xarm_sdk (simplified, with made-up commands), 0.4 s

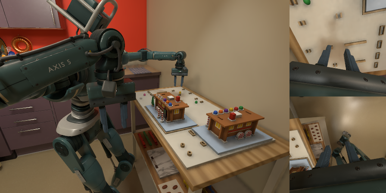R 310 -301 223, 0 0 -100, -76 -65 0, 40. L 435 458 114, 0 -1 -100, -98 -20 0, 36. Base. Camera 483 -604 446, -26 89 -38, 96 28 0
right.set_servo_cartesian([310.0, -300.5, 222.7, 180.0, -0.1, -49.8])
right.set_gripper_position(309)
left.set_servo_cartesian([435.3, 457.8, 113.7, 179.8, -0.3, -78.3])
left.set_gripper_position(280)
base.move(0.0, 0.0, 0.0)

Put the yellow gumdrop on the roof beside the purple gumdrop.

right.set_servo_cartesian([310.1, -300.5, 222.6, 179.9, -0.1, -49.8])
left.set_servo_cartesian([448.9, 536.7, 78.7, 180.0, 0.1, -84.2])
